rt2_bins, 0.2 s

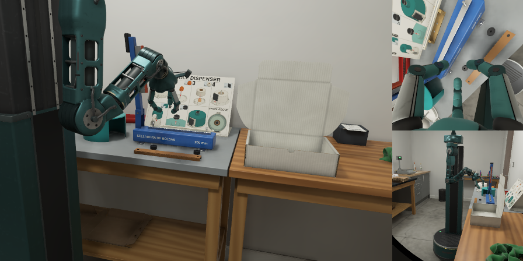R 161 345 178, 0 48 -88, -1 -88 -48, 42, tips 0 -29 153, 26 15 153, -25 14 153. Base. Camera 489 -660 373, -20 94 -26, 97 22 4

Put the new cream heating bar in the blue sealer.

0 131 155 121 111 129 128 182 128 128 128 128 128 128 128 128 128 128 128 128
